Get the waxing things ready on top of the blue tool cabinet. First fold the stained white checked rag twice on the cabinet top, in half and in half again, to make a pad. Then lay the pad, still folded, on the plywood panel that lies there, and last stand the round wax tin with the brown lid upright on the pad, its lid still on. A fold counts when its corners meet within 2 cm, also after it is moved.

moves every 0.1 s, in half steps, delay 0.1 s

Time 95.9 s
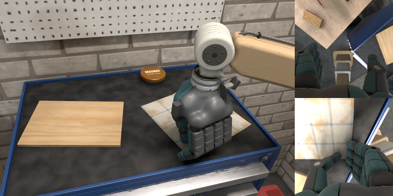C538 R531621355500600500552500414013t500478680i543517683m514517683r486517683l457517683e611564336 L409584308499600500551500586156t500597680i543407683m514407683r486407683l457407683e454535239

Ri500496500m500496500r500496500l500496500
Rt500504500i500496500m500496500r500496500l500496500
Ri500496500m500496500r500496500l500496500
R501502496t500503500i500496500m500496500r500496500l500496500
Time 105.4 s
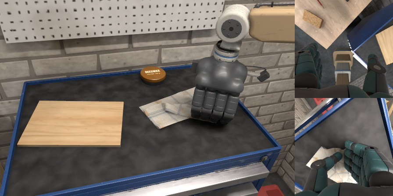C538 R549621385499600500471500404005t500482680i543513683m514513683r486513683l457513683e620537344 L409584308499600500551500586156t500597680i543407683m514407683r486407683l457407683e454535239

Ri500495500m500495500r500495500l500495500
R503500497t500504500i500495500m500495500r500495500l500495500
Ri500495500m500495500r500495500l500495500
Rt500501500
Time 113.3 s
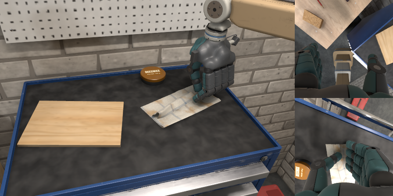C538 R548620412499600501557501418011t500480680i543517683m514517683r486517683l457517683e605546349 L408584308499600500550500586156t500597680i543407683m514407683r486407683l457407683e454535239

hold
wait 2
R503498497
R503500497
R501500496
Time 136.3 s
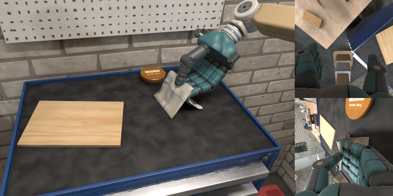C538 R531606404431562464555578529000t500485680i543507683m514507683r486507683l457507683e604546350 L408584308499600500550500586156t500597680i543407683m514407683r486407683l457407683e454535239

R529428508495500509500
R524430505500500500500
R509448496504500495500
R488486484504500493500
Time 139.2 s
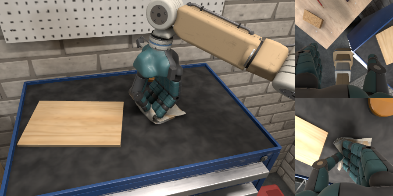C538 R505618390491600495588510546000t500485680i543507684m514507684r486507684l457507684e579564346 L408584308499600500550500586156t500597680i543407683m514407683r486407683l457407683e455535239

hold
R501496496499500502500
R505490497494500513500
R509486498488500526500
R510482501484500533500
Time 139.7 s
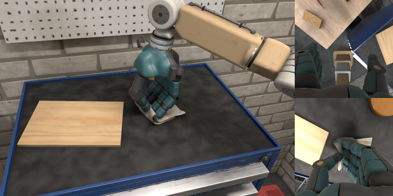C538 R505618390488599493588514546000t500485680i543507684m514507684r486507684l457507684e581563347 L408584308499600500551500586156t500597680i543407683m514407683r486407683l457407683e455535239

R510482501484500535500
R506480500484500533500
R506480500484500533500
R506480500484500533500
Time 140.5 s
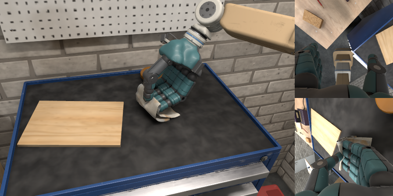C538 R507611390443577470568564536000t500485680i543507684m514507684r486507684l457507684e601552348 L408584308499600500551500586156t500597680i543407683m514407683r486407683l457407683e454535239

R512464493485500531500
R516454488489500522500
R520444483494500513500
R523436480496500507500
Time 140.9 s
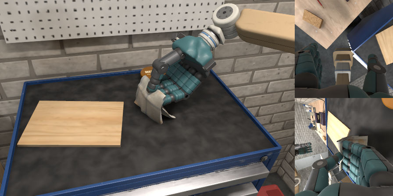C538 R510603389429559463552580528000t500485680i543507684m514507684r486507684l457507684e606549347 L408584308499600500550500586156t500597680i543407683m514407683r486407683l457407683e454535239

R524436476
R519446478
R515458484
R509476490
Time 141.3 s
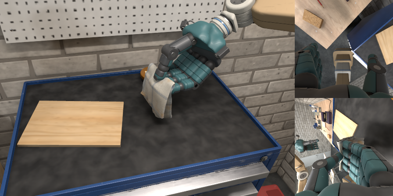C538 R514591386427557462550582526000t500485680i543507684m514507684r486507684l457507684e615536348 L409584308499600500550500586156t500597680i543407683m514407683r486407683l457407683e454535239

hold
hold
hold
R502494494
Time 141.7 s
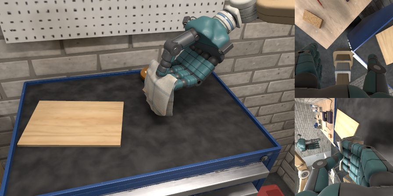C538 R515589385427556462550583526000t500485680i543507684m514507684r486507684l457507684e617533348 L408584308499600500550500586156t500597680i543407683m514407683r486407683l457407683e454535239

hold
R504494495
R504492495
hold
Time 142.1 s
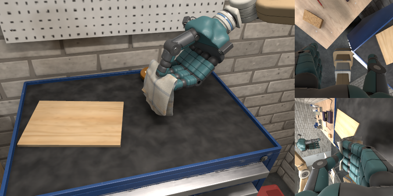C538 R515589385427556462550583526000t500485680i543507684m514507684r486507684l457507684e617533348 L408584308499600500550500586156t500597680i543407683m514407683r486407683l457407683e454535239

R504494495
hold
hold
hold
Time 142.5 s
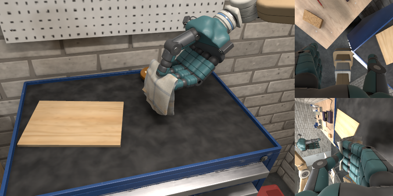C538 R515588385427556462550583526000t500485680i543507684m514507684r486507684l457507684e617532348 L408584308499600500550500586156t500597680i543407683m514407683r486407683l457407683e454535239

hold
hold
hold
hold
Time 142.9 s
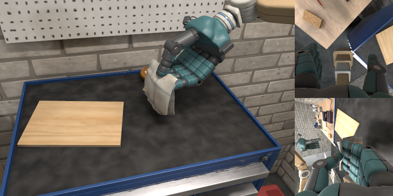C538 R515588385427556462550583526000t500485680i543507684m514507684r486507684l457507684e617532348 L408584308499600500550500586156t500597680i543407683m514407683r486407683l457407683e454535239

hold
hold
hold
hold
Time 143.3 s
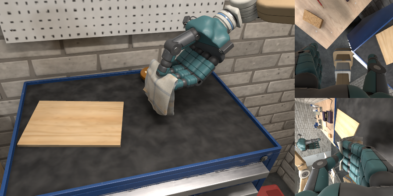C538 R515588385427556462550583526000t500485680i543507684m514507684r486507684l457507684e617532348 L408584308499600500550500586156t500597680i543407683m514407683r486407683l457407683e454535239

hold
R516516503
R532536511
R541540516503500497500
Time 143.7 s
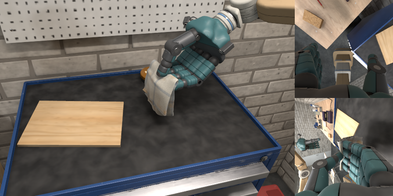C538 R516590385427557462550582526000t500485680i543507684m514507684r486507684l457507684e617534348 L408584308499600500550500586156t500597680i543407683m514407683r486407683l457407683e454535239

R543534517507498492500
R547528518508500486500
R545522517509500482500
R541520516514500475500
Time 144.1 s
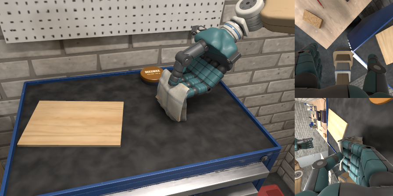C538 R525599390430562463554579529000t500485680i543507684m514507684r486507684l457507684e617537347 L409584308499600500551500586156t500597680i543407683m514407683r486407683l457407683e454535239

R532520511515500471500
R528520510517500470500
R528520512517500470500
R528520510517500470500
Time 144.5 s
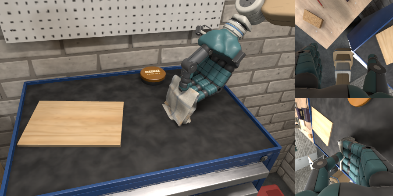C538 R533605394445578471569562537000t500485680i543507684m514507684r486507684l457507684e617533348 L408584308499600500550500586156t500597680i543407683m514407683r486407683l457407683e454535239

R527520508517500470500
R525520507517502470500
R521518506517502470500
R519518506517500470500
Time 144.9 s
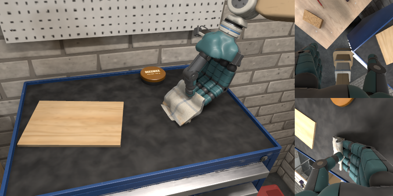C538 R539612397465592481581540543000t500485680i543507684m514507684r486507684l457507684e617533348 L408584308499600500550500586156t500597680i543407683m514407683r486407683l457407683e454535239

R519518506517500470500
R519518506515500471500
R516514503513500477500
R511506499508500486500
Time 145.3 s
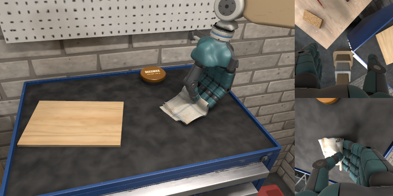C538 R543617400487599493587515546000t500485680i543507684m514507684r486507684l457507684e613539348 L408584308499600500550500586156t500597680i543407683m514407683r486407683l457407683e454535239

hold
R503496497m500495498
hold
hold
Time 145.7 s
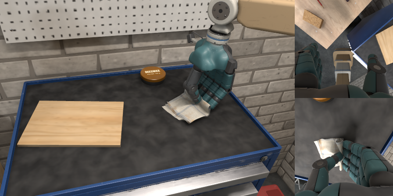C538 R544618400493600497588508547000t500485680i543507684m514507684r486507684l457507684e612541348 L408584308499600500550500586156t500597680i543407683m514407683r486407683l457407683e454535239

hold
hold
R502496499
hold
R501496496
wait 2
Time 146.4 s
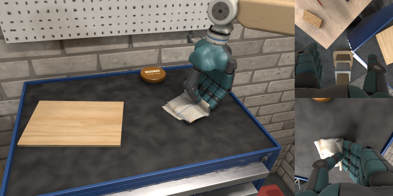C538 R544618400493600496588508547000t500485680i543507684m514507684r486507684l457507684e612542348 L408584308499600500550500586156t500597680i543407683m514407683r486407683l457407683e454535239

R503494497499500502500
R505490497494500513500
R507486498486500525500
R507482498485500531500
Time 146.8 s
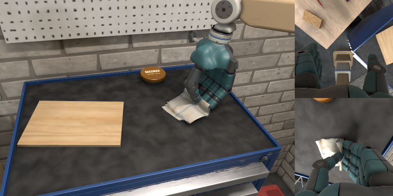C538 R544618400486599493587516546000t500485680i543507684m514507684r486507684l457507684e613540348 L408584308499600500551500586156t500597680i543407683m514407683r486407683l457407683e454535239

R506482500485500531500
R506482500485500531500
R505482497484500533500
R505480497485500531500
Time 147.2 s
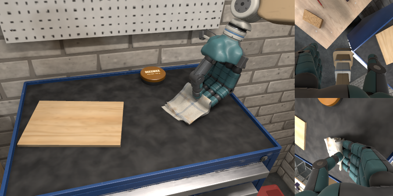C538 R545615401464591481580541543000t500485680i543507684m514507684r486507684l457507684e617534348 L409584308499600500550500586156t500597680i543407683m514407683r486407683l457407683e454535239

R507480496485500531500
R506478495483500530500
R506476493483500530500
R504472493485500531500
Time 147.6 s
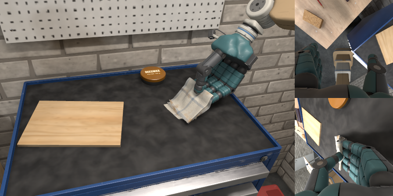C538 R545611401443577470568564536000t500485680i543507684m514507684r486507684l457507684e617536347 L408584308499600500551500586156t500597680i543407683m514407683r486407683l457407683e454535239

R504466493485500531500
R505458491486500527500
R505452491490500520500
R505442491495500511500
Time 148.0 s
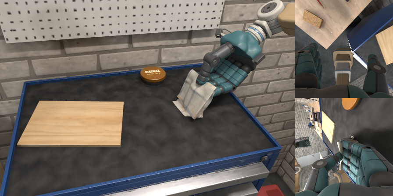C538 R546603401428559462552581527000t500485680i543507684m514507684r486507684l457507684e614540347 L408584308499600500551500586156t500597680i543407683m514407683r486407683l457407683e454535239

R507436490
R507442490
R505454491
R504472493
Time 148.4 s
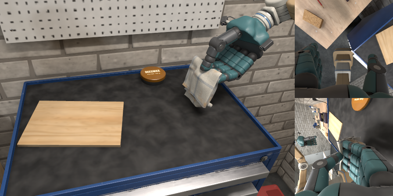C538 R547592400427556462550583526000t500485680i543507684m514507684r486507684l457507684e618532347 L408584308499600500550500586156t500597680i543407683m514407683r486407683l457407683e454535239

hold
hold
hold
hold
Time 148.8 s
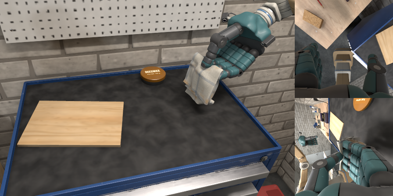C538 R547590400427556461550583526000t500485680i543507684m514507684r486507684l457507684e619529348 L408584308499600500550500586156t500597680i543407683m514407683r486407683l457407683e454535239

hold
R503494490
hold
R502494492
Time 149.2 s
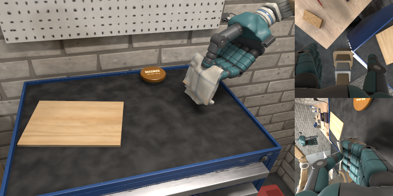C538 R547590399427556461550583526000t500485680i543507684m514507684r486507684l457507684e619529347 L408584308499600500550500586156t500597680i543407683m514407683r486407683l457407683e454535239

hold
hold
hold
hold
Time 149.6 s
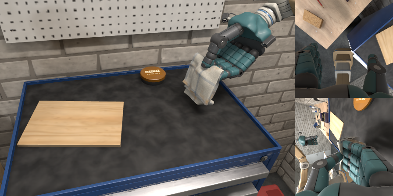C538 R547590399427556461550583526000t500485680i543507684m514507684r486507684l457507684e619529347 L408584308499600500550500586156t500597680i543407683m514407683r486407683l457407683e454535239

hold
hold
hold
R491514487503500497500
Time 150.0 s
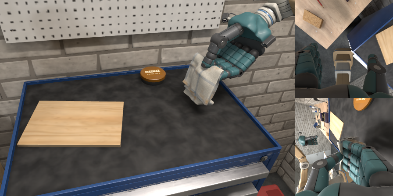C538 R547590399427556461550583526000t500485680i543507684m514507684r486507684l457507684e619529347 L408584308499600500551500586156t500597680i543407683m514407683r486407683l457407683e454535239

R478532481506500493500
R471534479507500492500
R466528475505500489500
R460518474505500489500
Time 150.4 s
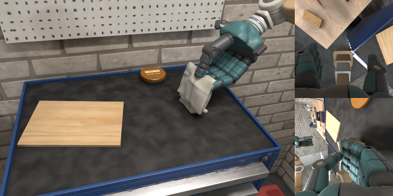C538 R542597397430561463554579529000t500485680i543507684m514507684r486507684l457507684e619531347 L408584308499600500550500586156t500597680i543407683m514407683r486407683l457407683e454535239

R456510473507500490500
R456510471507500490500
R458510471507502492500
R458510473504502493500
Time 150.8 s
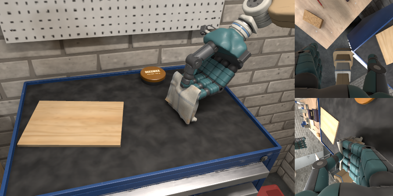C538 R531602391435568466560573532000t500485680i543507684m514507684r486507684l457507684e619533347 L408584308499600500550500586156t500597680i543407683m514407683r486407683l457407683e454535239

R460510474504500495500
R476504483503500497500
R494498492
hold
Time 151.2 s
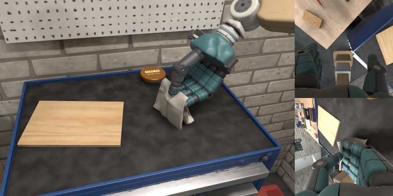C538 R524604388438571467563570533000t500485680i543507684m514507684r486507684l457507684e618536346 L408584308499600500550500586156t500597680i543407683m514407683r486407683l457407683e454535239

hold
hold
hold
R503496497
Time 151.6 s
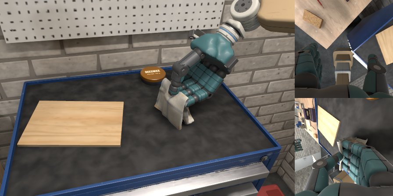C538 R524604388438571467563570533000t500485680i543507684m514507684r486507684l457507684e618536346 L409584308499600500550500586156t500597680i543407683m514407683r486407683l457407683e454535239

hold
hold
hold
R514502502499500504500
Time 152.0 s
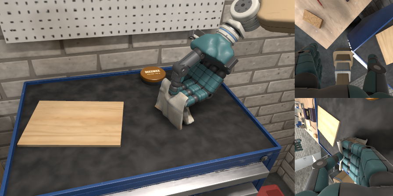C538 R524604388438571467563570533000t500485680i543507684m514507684r486507684l457507684e618536346 L408584308499600500550500586156t500597680i543407683m514407683r486407683l457407683e454535239

R525508507
R527512508500500500500
R523512507502500494500
R519514506508500488500
